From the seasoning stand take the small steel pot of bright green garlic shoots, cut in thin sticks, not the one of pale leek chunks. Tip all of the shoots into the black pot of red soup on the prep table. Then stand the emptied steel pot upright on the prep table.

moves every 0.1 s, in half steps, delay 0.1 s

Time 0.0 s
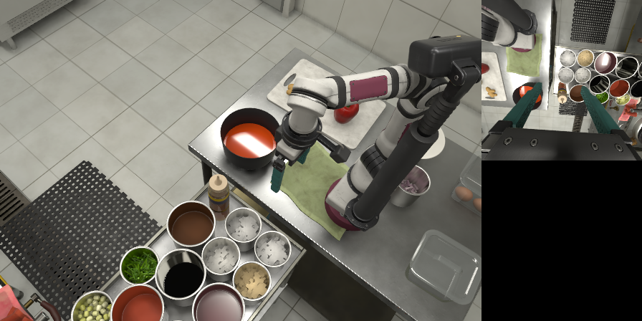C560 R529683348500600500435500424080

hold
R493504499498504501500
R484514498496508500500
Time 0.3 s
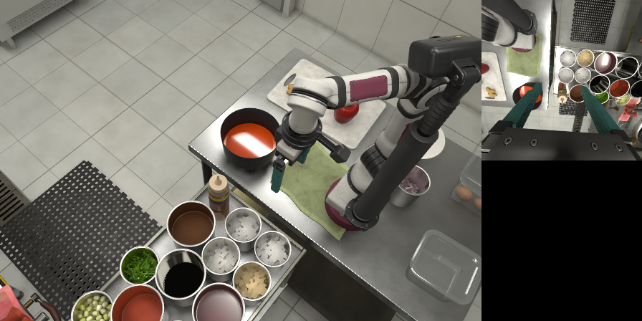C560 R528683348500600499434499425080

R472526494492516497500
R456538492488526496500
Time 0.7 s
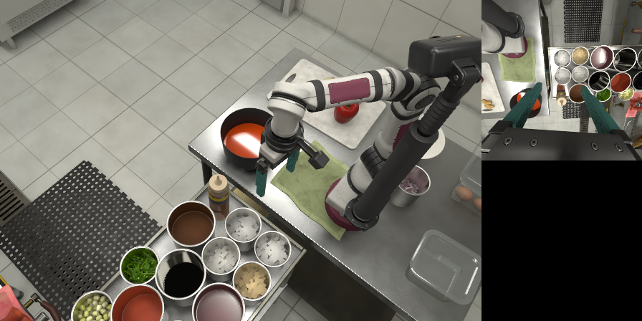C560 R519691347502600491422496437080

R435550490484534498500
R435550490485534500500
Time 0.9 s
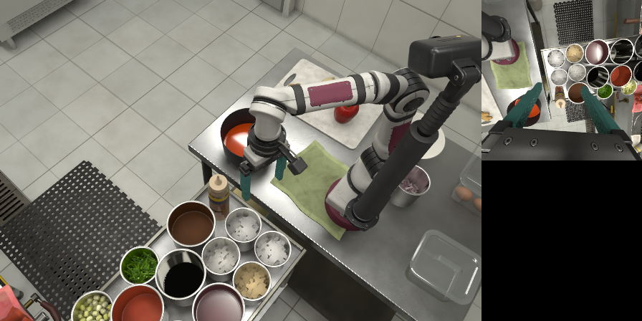C560 R512697346502599485415494448080

R433550489485534500500
R431550489484534498500
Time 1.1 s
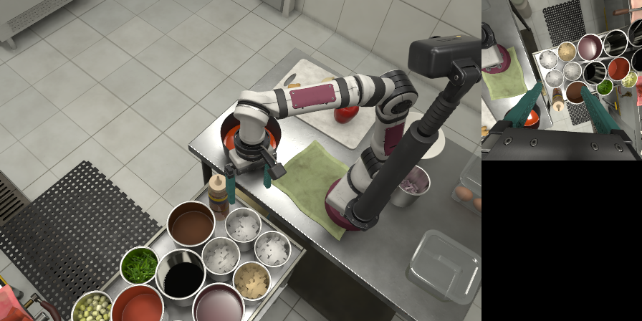C560 R505702344501598480409493459080

R431550489484534498500
R431552489485534500492
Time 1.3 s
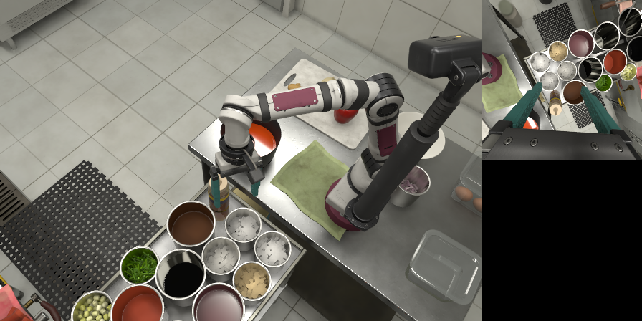C560 R498708343500597474405492471080

R429552490485536500500
R428550488484536498484
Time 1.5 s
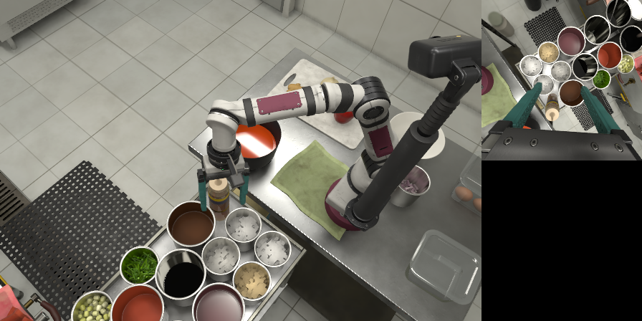C560 R490713342497595469402492484080

R429550490482534499500
R429548490483534501475
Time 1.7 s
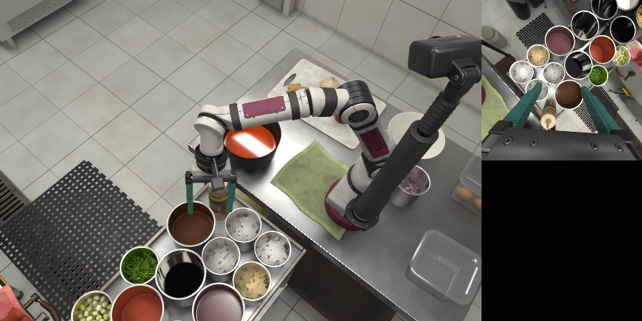C560 R483719341495593464400493498080

R429550490485534500500
R432550491485534500475
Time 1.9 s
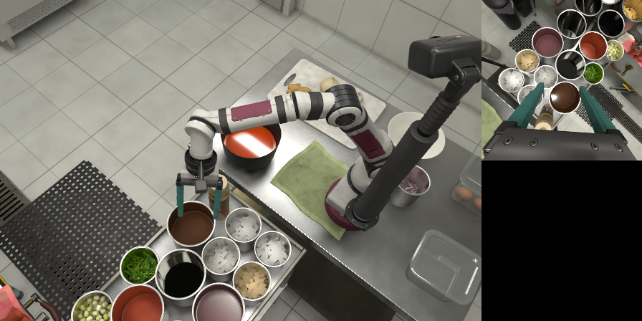C560 R475724340491591460401494511057

R433550491485536500500
R433548491484536498493
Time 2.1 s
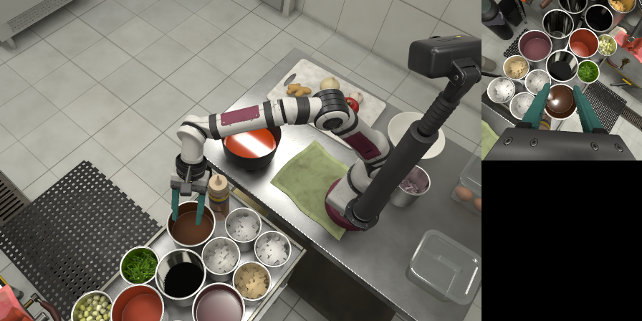C560 R468730339486589456403497524047

R434548492484534498500
R437550493485534500496
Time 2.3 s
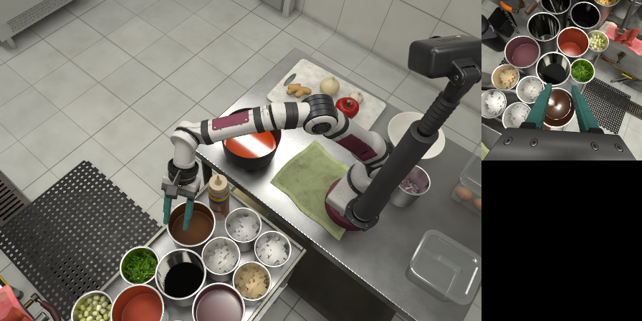C560 R461735338482586453407500536040

R439550493485534500500
R439548493485536500500
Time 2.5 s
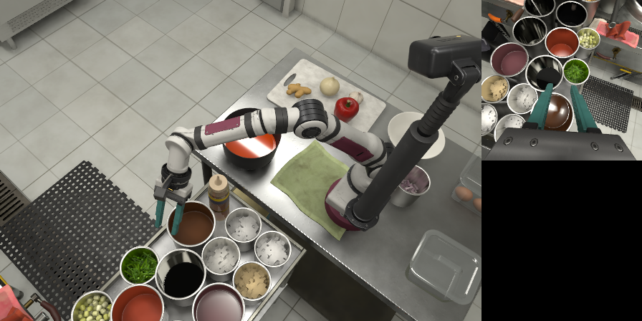C560 R455741337477584451412503547036

R443548493484536498500
R446548494484534498500
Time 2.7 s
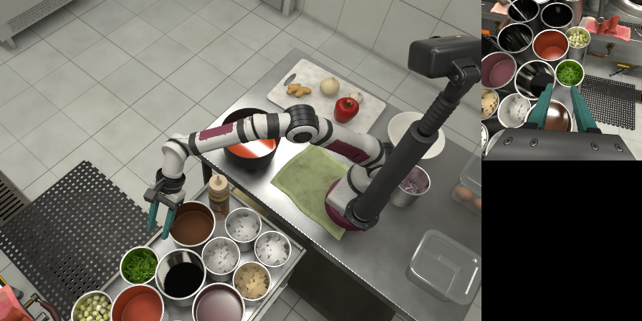C560 R448746336472582450419508558036

R448548493485534500500
R450548494485536500500
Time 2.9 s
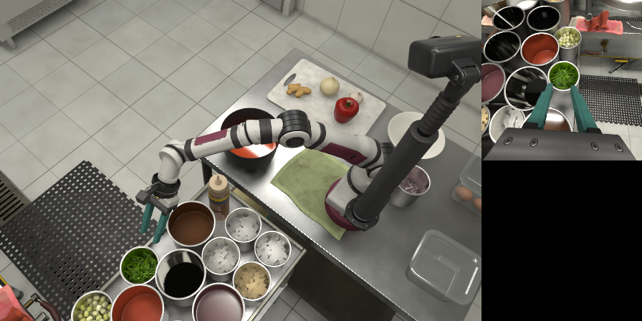C560 R443752336466579449427512567036

R455548497484534498500
R462544496486532497500
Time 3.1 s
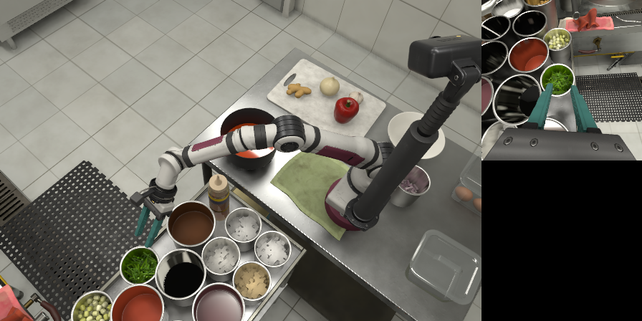C560 R438757336461577449436517575036

R471534497489526500500
R481524497492518501500
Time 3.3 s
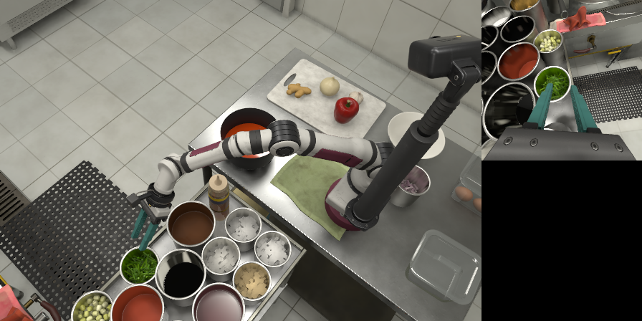C560 R435761335456575450444521580036

R490512497
R496504500498504501500
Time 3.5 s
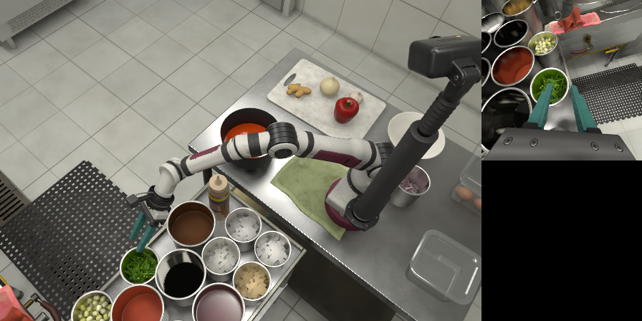C560 R434763335454574450447522582036

hold
hold
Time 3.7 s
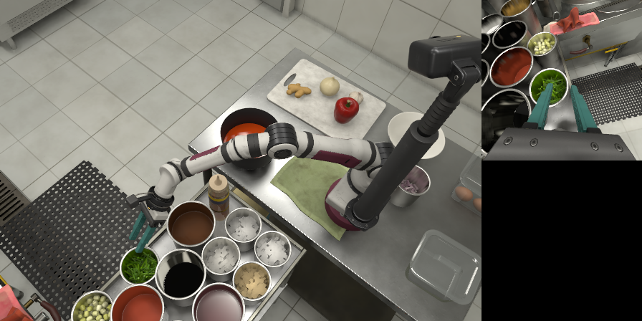C560 R433763335454573450448523582036

R497502499
R487510490
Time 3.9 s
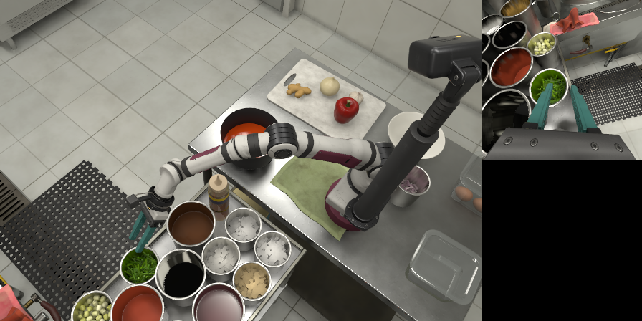C560 R433763335454573450448523582036

R475522482
R471540482
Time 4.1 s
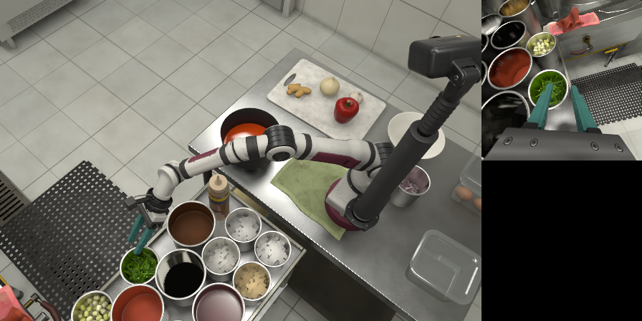C560 R431765333454574450448523582036

R475552486
R483552490
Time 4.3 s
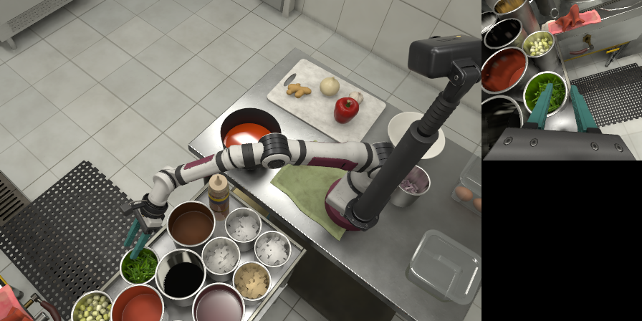C560 R428771332454574450448523582036

R491544495
R497532497
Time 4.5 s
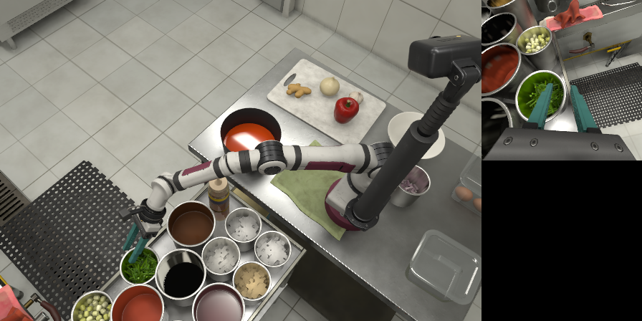C560 R427776331454574450448523582036

R498520501
hold
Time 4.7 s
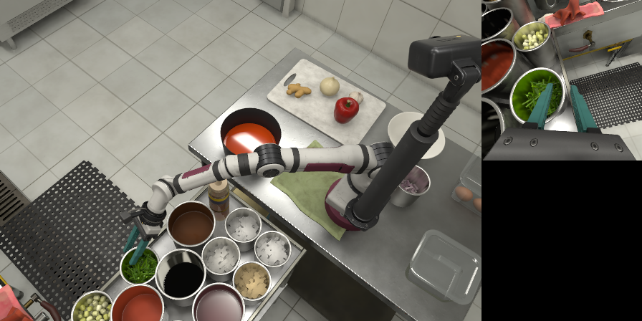C560 R427778331454574450448523582036

R500502500
hold
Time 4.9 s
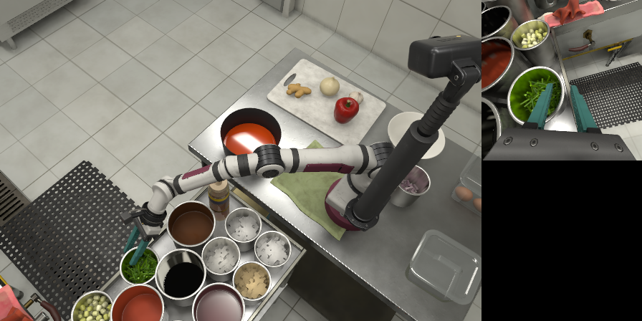C560 R427778331454573450448523582036

R500500500500500500464
hold
hold
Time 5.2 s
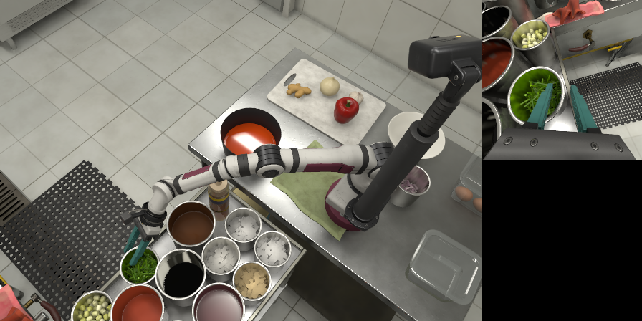C560 R427778331454573450448523582035

hold
hold
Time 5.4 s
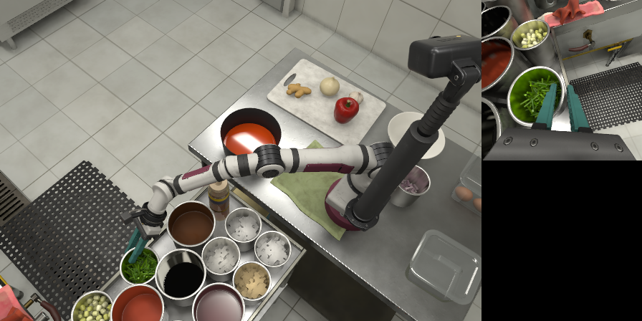C560 R427778331454573450448523582012

hold
hold
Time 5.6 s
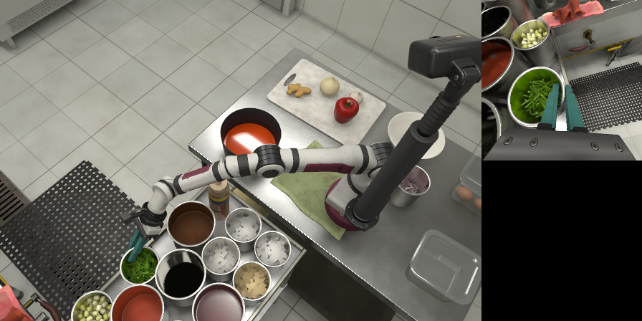C560 R427778331454573450448523582012

hold
hold
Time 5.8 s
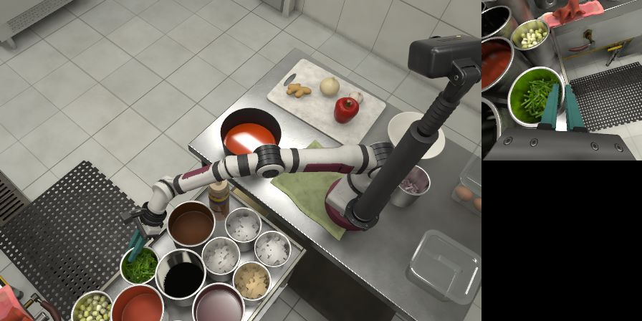C560 R427778331454573450448523582012

hold
R496488502
R494472507
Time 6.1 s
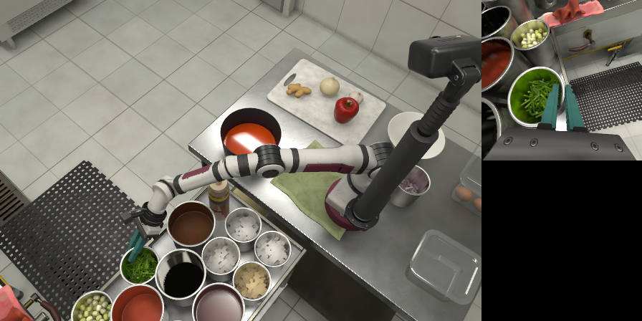C560 R427778331454574450448523582012

R490444513
R488418518
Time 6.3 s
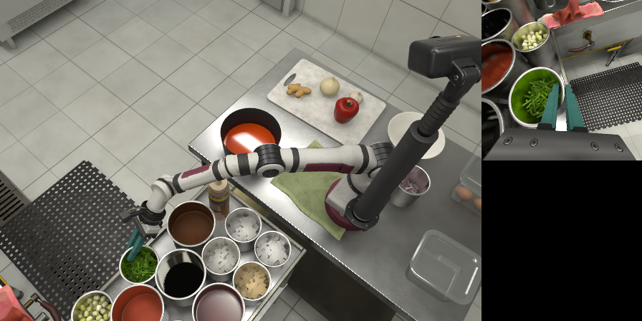C560 R426775332455574450448523582012

R493402525501500502500
R501398534500498500500
